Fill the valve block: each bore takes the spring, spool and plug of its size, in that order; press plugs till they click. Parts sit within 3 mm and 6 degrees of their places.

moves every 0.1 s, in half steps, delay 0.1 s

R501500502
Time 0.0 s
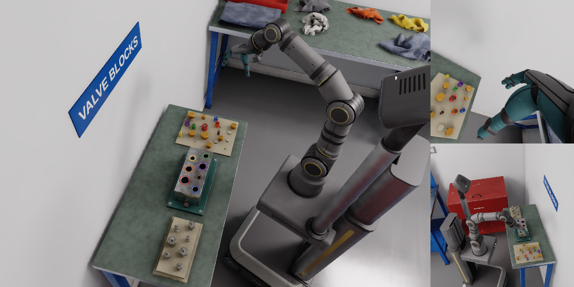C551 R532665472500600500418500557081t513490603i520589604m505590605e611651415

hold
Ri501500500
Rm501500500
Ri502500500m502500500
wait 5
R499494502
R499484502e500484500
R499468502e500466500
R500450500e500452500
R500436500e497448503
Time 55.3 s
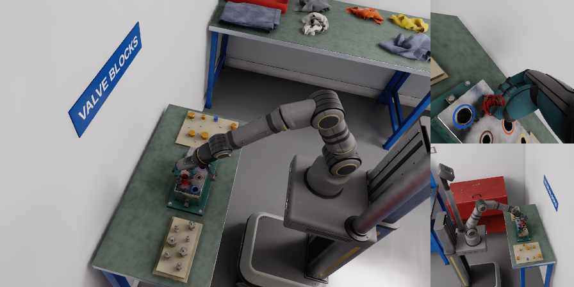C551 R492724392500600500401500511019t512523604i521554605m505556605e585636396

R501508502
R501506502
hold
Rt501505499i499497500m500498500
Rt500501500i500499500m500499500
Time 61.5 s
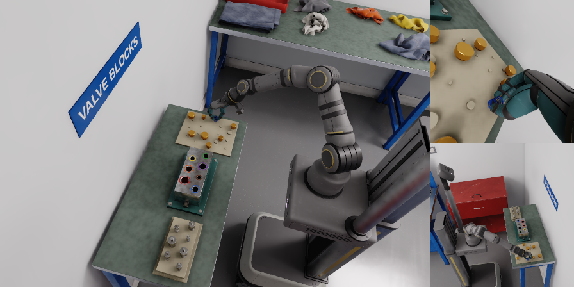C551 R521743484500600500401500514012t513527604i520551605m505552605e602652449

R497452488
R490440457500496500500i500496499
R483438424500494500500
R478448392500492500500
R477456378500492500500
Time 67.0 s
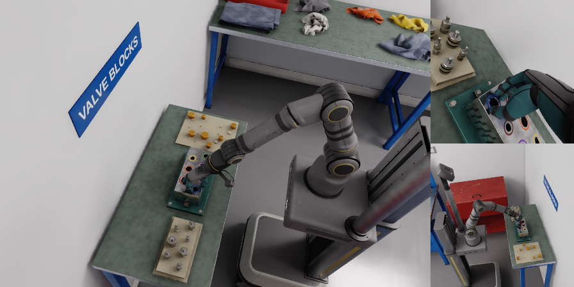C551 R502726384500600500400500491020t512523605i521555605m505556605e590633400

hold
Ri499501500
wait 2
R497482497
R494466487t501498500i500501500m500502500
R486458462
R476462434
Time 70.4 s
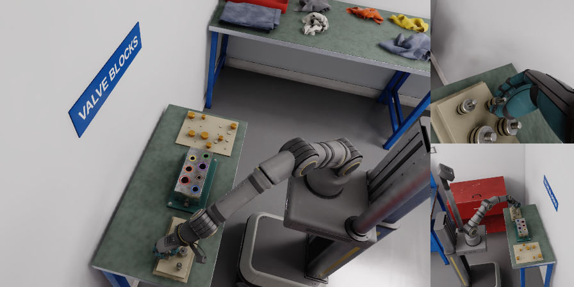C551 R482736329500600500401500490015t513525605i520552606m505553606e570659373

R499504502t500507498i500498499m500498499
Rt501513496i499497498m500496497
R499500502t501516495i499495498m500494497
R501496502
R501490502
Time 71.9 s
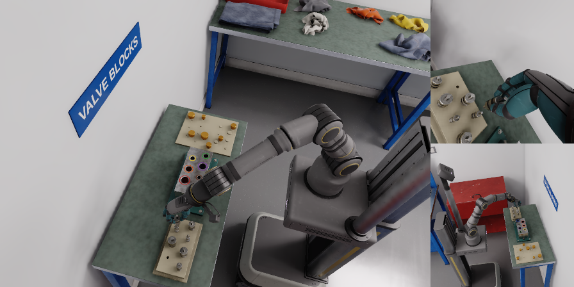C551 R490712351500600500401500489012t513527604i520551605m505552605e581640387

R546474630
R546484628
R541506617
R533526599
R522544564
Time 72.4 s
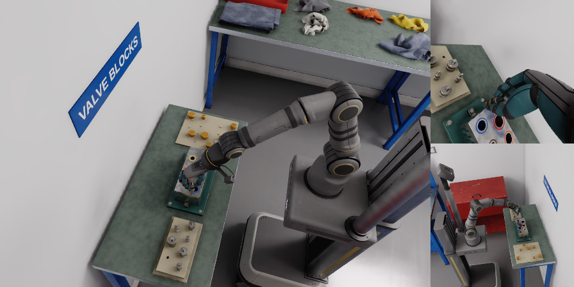C551 R499709378500600500401500489012t513527604i520551605m505552605e595630399

R511548534500498500500
R503536512
hold
R501506502501500498500
R501500502
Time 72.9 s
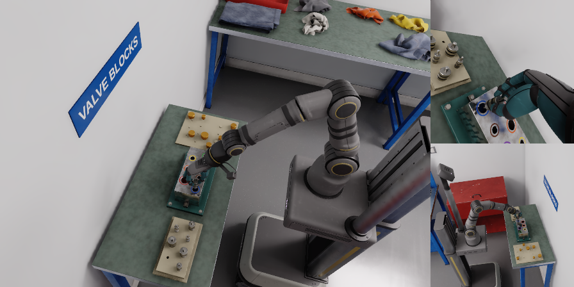C551 R501716384500600500401500488012t513527604i520551605m505552605e595631401

hold
R501498502500500500500
R501500502
R500502500
R500506500
R500510500
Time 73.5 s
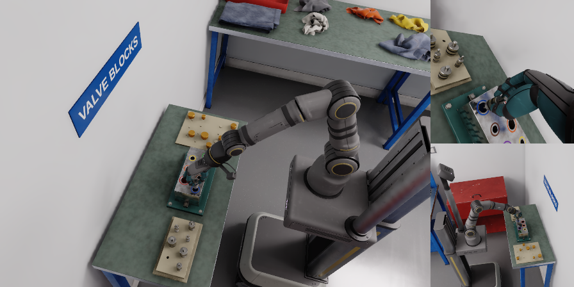C551 R502717384500600500401500488012t513527604i520551605m505552605e594631401

R501512502
R499514502
R499514502
R501512502
R501512502
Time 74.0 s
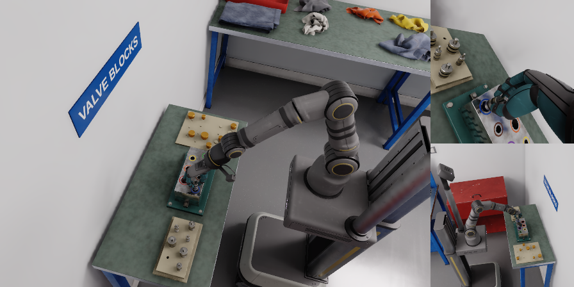C551 R501720384500600500401501488012t513527604i520551605m505552605e593631401

R501512502
R498512501
R500512500
R501514502
R501514502
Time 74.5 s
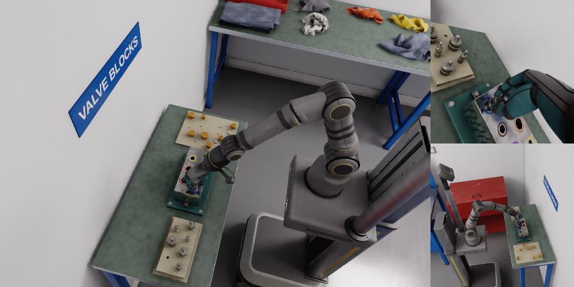C551 R502722384500600500401500488012t513527604i520551605m505552605e591632401

R501512502
R501510502
R501510502t501510497i499495499m500495498
Rt500503499i500498499m500498499
Rt500499500i500501500m500501500
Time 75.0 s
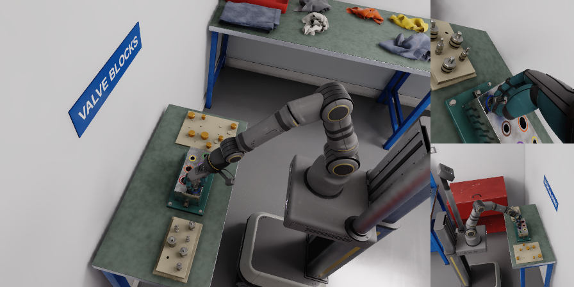C551 R502725384500600500401500488013t513527604i520551605m505552605e590633401

Rt500499500m500501500
Rt500499500i500502500m500502500
Rt500498500i500503500m500502500
Rt500497500i500503500m500503500
Ri500503500
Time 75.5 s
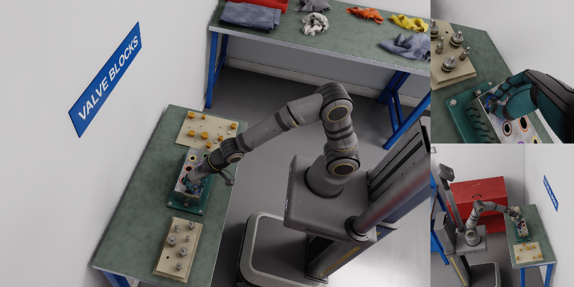C551 R502725384500600500401500488018t513524605i520554605m505555605e590633400

hold
hold
Rt500499500
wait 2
R498482499
R495466489t500498500i500503500m500503500
R484456465t500496500i500505500m500505500
R474460437t500496500m500504500
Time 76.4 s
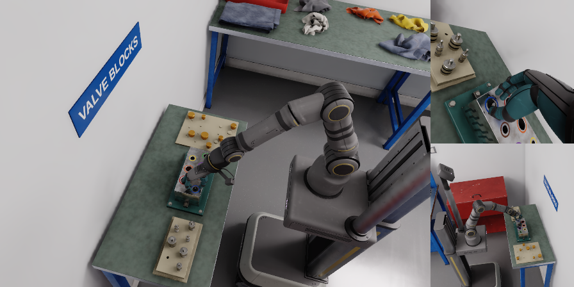C551 R501723383500600500401500488023t513521605i520557605m506557605e591632400

R465470410
R459480397
R457490389500498500500
R455496388
R455504388
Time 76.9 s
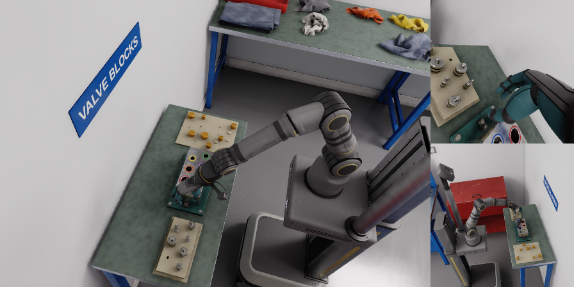C551 R494717365501600500401501488031t513518605i520561605m506561605e586635392

R458512391499498502500
R465534410
R473552433
R486558462
R493552483
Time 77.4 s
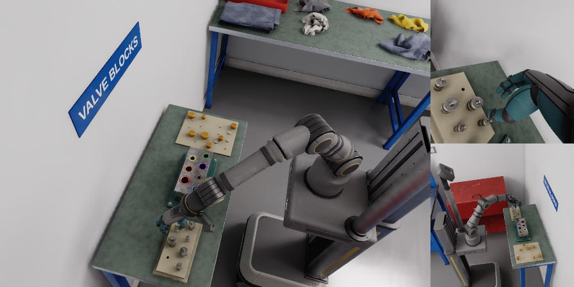C551 R485722343500600500401500486031t513518605i520561605m506561605e577646381

R499534498
hold
hold
hold
hold
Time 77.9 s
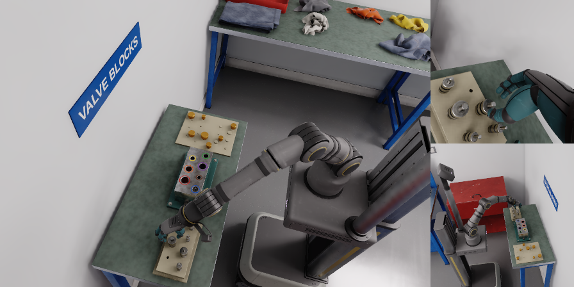C551 R485729340500600500401500486031t513518605i520561605m506561605e574649378

R501510502
R501524502
R502536501
R501538504t500504500i500498500m500497500
R501528502t500506500i500495500m500495500
R501514502m500495500
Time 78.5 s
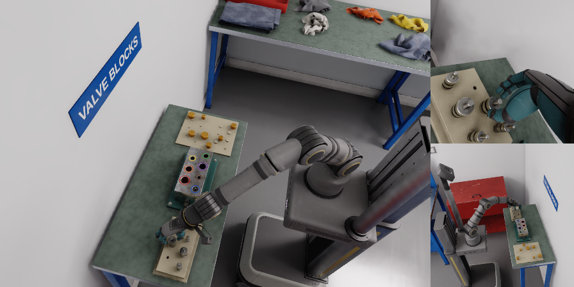C551 R485734340500600500401500486031t513518605i520561605m506561605e573651377

R501506502t500501500i500496500m500494500
Rt500499500i500495500m500499500
R501504502
hold
Rt500507499i499500500m500496499
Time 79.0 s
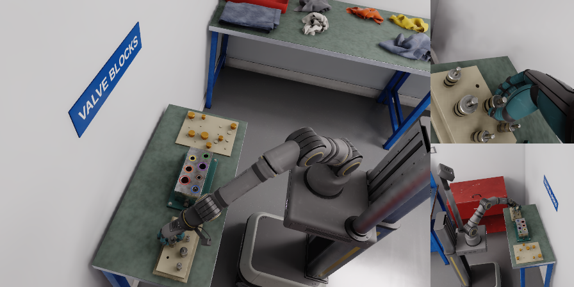C551 R485737340500600500401500486024t513520605i521555605m506557606e573652376

Rt501512497i499498499m500494498
R501496504t501511497
R499490502i499496499
R499470502m499494498
R501448504
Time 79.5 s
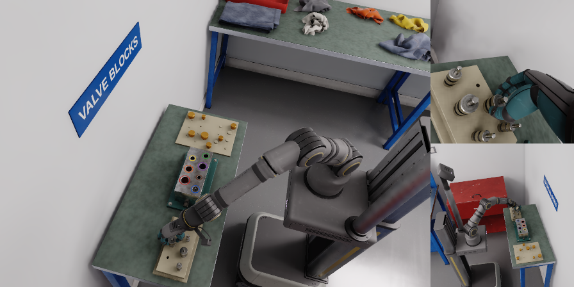C551 R485737340500600500401500486021t513522604i520555605m506556606e573652376

R502422516t500510498
R505404532m500493498
R508402560t500512497i499495498
R511410586t500513496i499494498m500492497
R515428606
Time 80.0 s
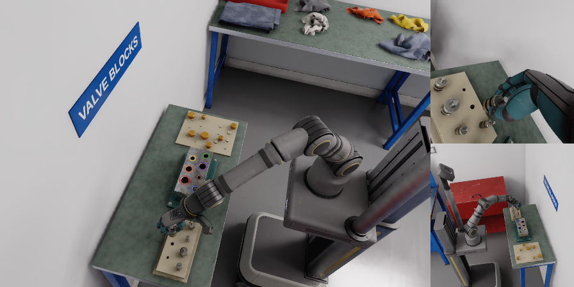C551 R485721345500600500401500486021t513522604i520555605m505556606e577644382

R515442616500498500500
R517456622t500513497
R516466626
R517474628
R517484628499498498500
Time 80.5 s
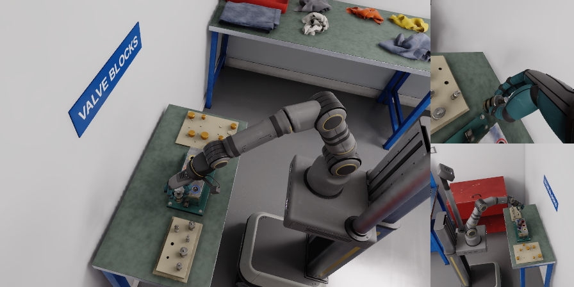C551 R489709370499600500401499485020t513522604i520554605m505555606e586635396

R514508612
R512532590
R507548554
R503550526
R502536508
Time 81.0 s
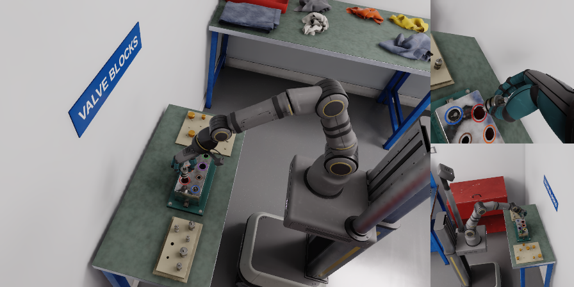C551 R492712392500600499401500484020t513522604i520554605m505555606e589634406

hold
hold
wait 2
R498500501
R498504501t499513497i500495499
R498508501
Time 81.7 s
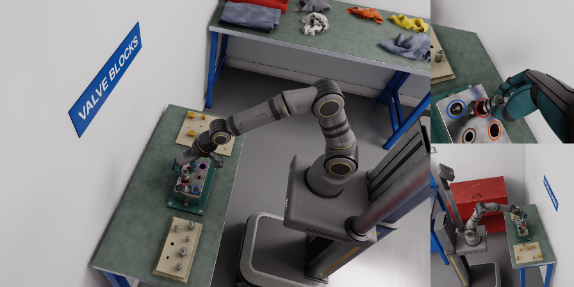C551 R492716392500600500401500485020t513522604i520554605m505555606e587635406

R498510501
R498510501
R500512500
R500512500
R501512502
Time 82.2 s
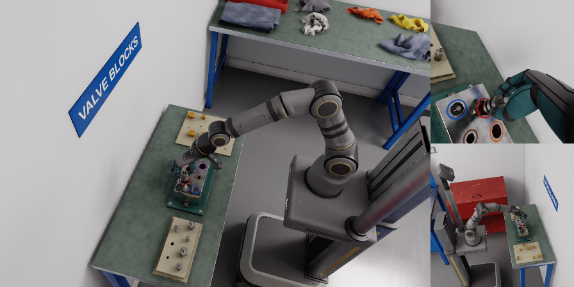C551 R491719392500600500401500485020t512522605i520554605m505556606e586636406

R501512502
R501512502
R500512500
R500512500
R501514502
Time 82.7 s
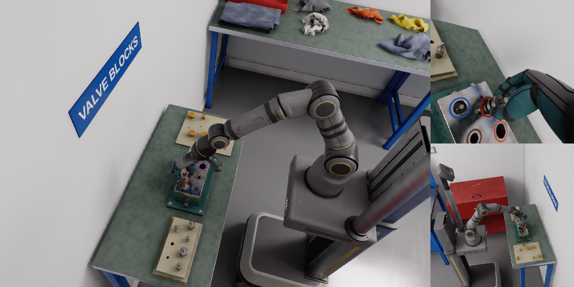C551 R491722392500600500401500484020t512522605i520553605m505555606e585636406

R501514502
R501512502
R501512502
R499510502t500507498i499498499m500496498
Rt500501500i499500500m500500501
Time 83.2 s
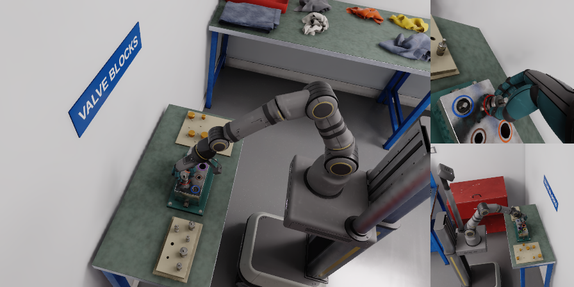C551 R491725392500600500401500484020t512522605i520553605m505555605e583637406

R499502502t500499500i500501500m500501500
Rt500499500i500502500m500502500
Rt500498500i501502500m500502499
Rt500498500i500503500m500503500
Ri500505500m500504500
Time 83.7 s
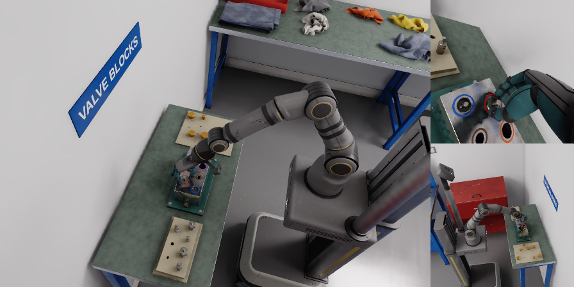C551 R491726392500600500401500485025t512520605i520556605m505557606e583638406

Rm500503500
Rm500501500
Rt501500500
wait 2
R501480498
R501464487t500504500i500498501m500497500
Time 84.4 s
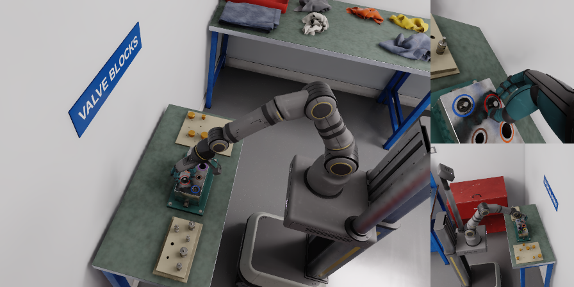C551 R491726392500600500401500485030t513518605i520560605m505561606e583638406

R505456457t500507500i500496501m500494500
R508464425i500495500
R513472395t500503499i500497499m500498499
R515480380t500507498i499495499m500496499
R517484373t500501500i500498500m500499500e507498442
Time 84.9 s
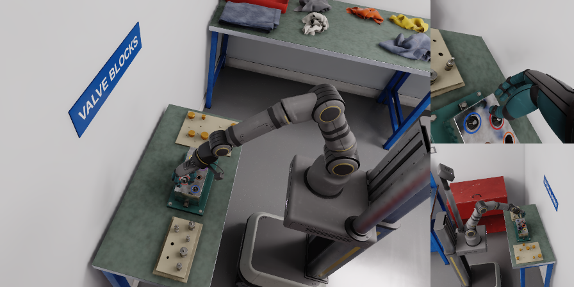C551 R493719381500600500401500485019t513524605i520556605m505555605e586635400

R516488371e503502443
R517494373e501508442
R516504377e496514441
R514530399e488520443
R509556427e482526449
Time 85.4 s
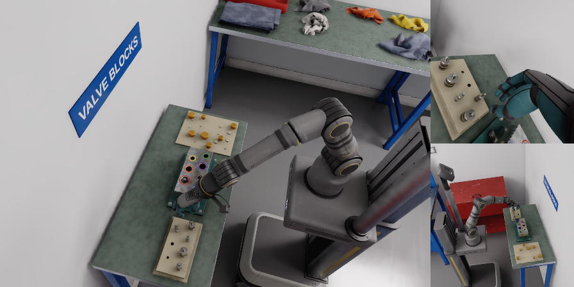C551 R496717353500600500401500484017t513525605i520554605m505554605e587636387

R506566461e481526462
R502560485e484522473
R501538498e490512486
hold
hold
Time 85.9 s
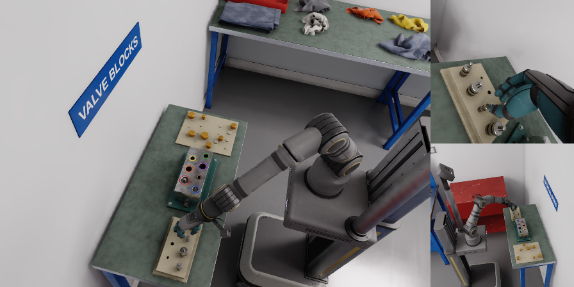C551 R497728343500600500401500485017t513525605i520554605m505554605e583641379

hold
hold
R501510504
R501524504
R501536504
R499538502t500503500i500497500m500497500
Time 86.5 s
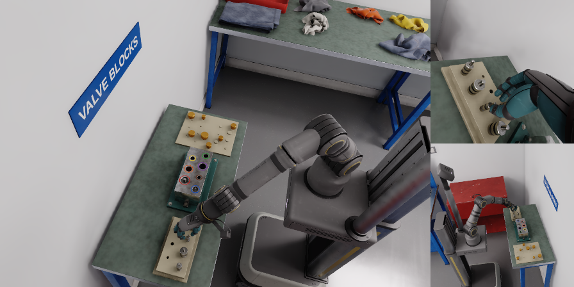C551 R497731343500600500401500484017t513525605i520554605m505554605e583641378

R499528502t500505500i500495500m500495500
R501516502t500505500i500495500m500495500
R501506502t500505500i500494500m500495500
R501504504t500505500i500494500m500495500
Rt500500499i500494500m500500499
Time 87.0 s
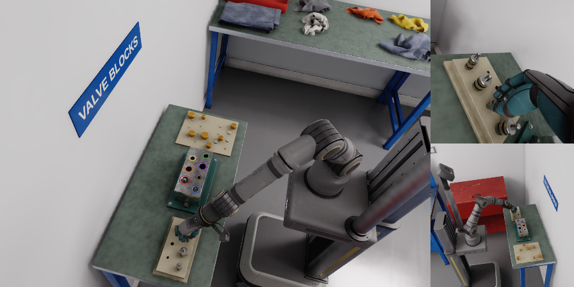C551 R497736343500600499401500485008t513529605i520549606m505549606e581643376

Rt500503499i499498499m500498499
R501502502t500509497i499498498m500496498
Rt501514496i498496498m500494498
R501498502t501512496i499496498
R499492502
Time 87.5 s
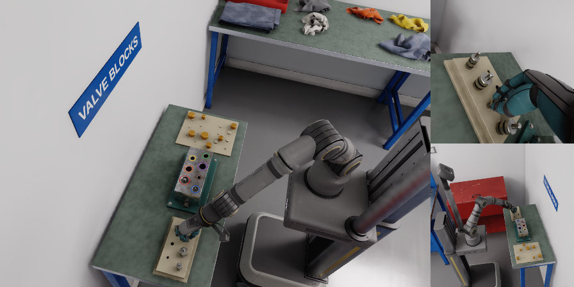C551 R498737343500600500401500485004t513531605i520546605m505548605e581644376

R499472502
R500448506
R503422520500502500500
R507408540
R509404564500504500500
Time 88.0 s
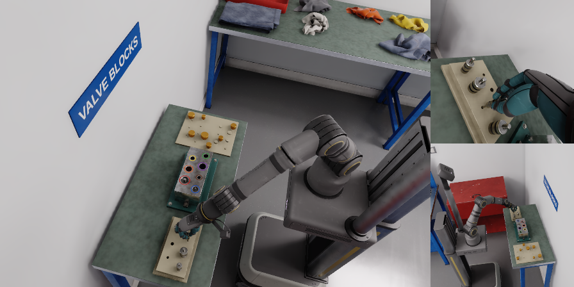C551 R498729344500600500401500485004t513531604i520546605m506549606e583640379

R511408584500506500500
R514420602500506500500m499493497
R514434612500506500500
R515452622500508500500
R516466626500508500500
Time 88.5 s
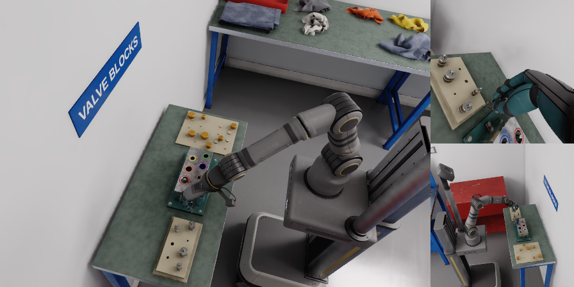C551 R500711362500600500401500489004t513531604i520546605m505549606e593631391

R517478630502510499500
R516490626502508499500
R514514610499508498500t500511496m500492496
R510538589499506498500t500512496i499495498
R507552554t500513496i498494498m500491496
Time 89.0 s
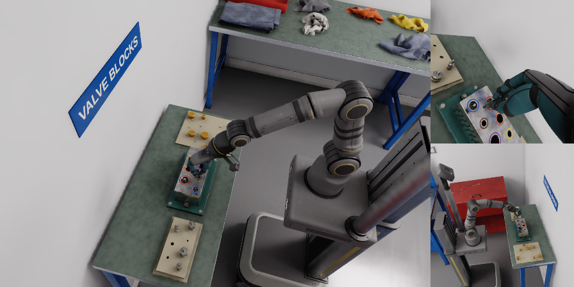C551 R504707389500600500400500495003t513532604i520546605m505549606e601628399

R503552526
R502536508
R501518504t501514495
hold
hold
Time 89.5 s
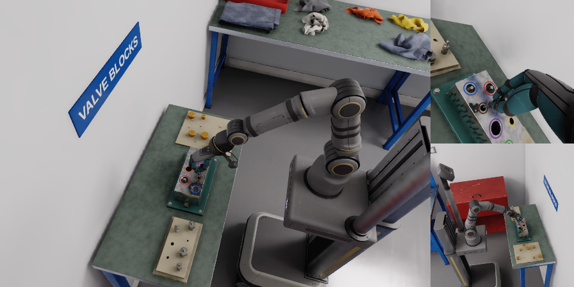C551 R504716396500600500400500496003t513531605i520546605m505548606e598629401

hold
R500500500501500502500
R502504499506500507500
R502506499511500509500
R501508498510500508500
R501510498
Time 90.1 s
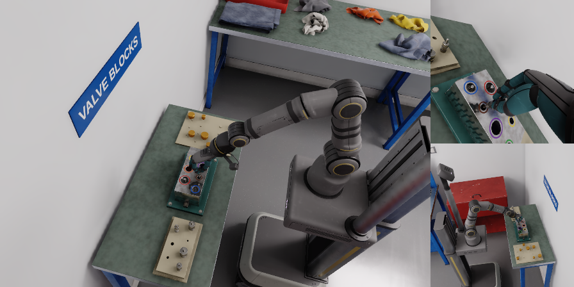C551 R505717396498600503400498496003t513532605i520546605m505548606e598629400

R500512500
R501514502
R501514502
R501514502
R501514502
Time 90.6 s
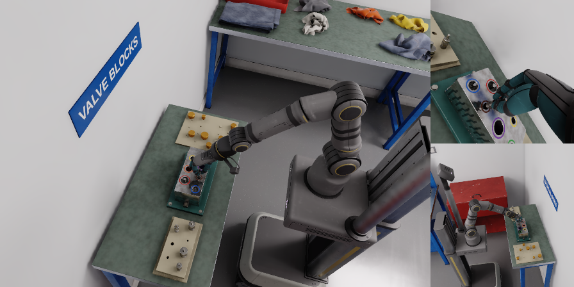C551 R505720396496600505400496496003t513532605i520546605m505548606e597629398

R499514502
R499514502
R500512500
R500512500t500513495i499495498m499491495
R500512500
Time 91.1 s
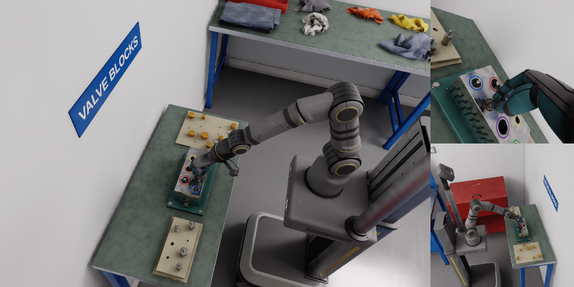C551 R505723396496600505400496496003t513532605i520546605m505548606e596630398

R499512502
R499510502t500510497i499496499m500493497
Rt500503499i500499500m500498499
R501502502t500499500i500501500m500501500
Rt500499500i500502500m500501500
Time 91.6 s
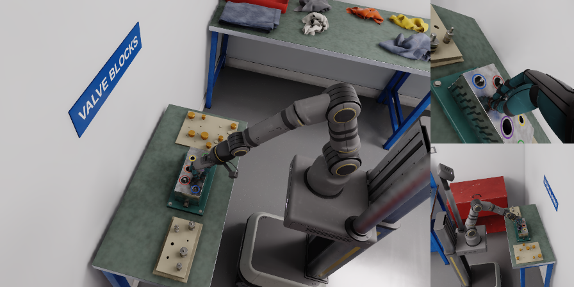C551 R505725395496600505400496496003t513531605i520546605m504548606e594631398

Rt500498500i500502500m500502500
Rt500498500i500503500m500502500
Rt500495500i500505500m500505500
Rt500496500m501503500
hold
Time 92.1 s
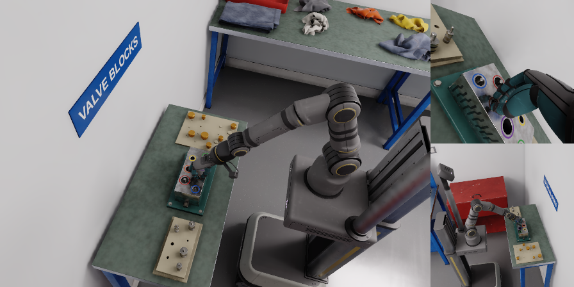C551 R505725396496600505400496496011t513528605i520550605m504552606e594631398

Rt500499500
hold
hold
R498482501495500495500
R497464497489502491500t500498500i500502500m500501500
R495450474490506492500t500495500i500506500m500505500
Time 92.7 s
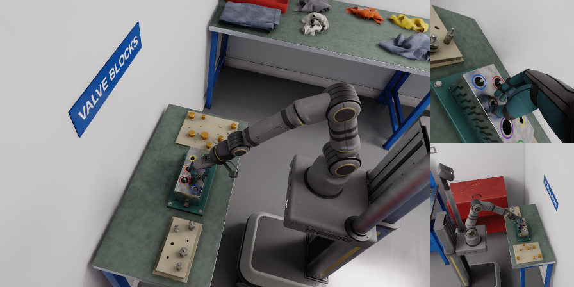C551 R505724395497600504400497497016t513525605i520553605m505554606e594631398

R494448448493510496500
R492462417498514499500
R489478399498518501500
R487494392500520500500
R486502388500522500500
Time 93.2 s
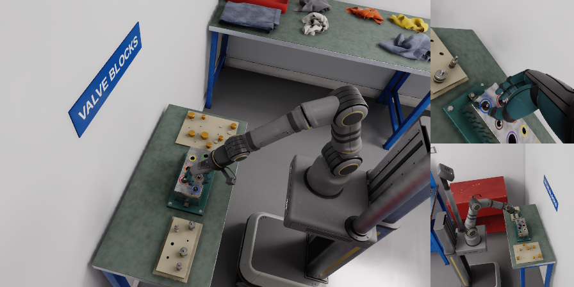C551 R503716380500600500400500506026t513520605i520558605m505559606e597630394

R486512390500522500500
R487520394500520500500
R490538411501518502500
R493554436501512502500
R496560464e474528466
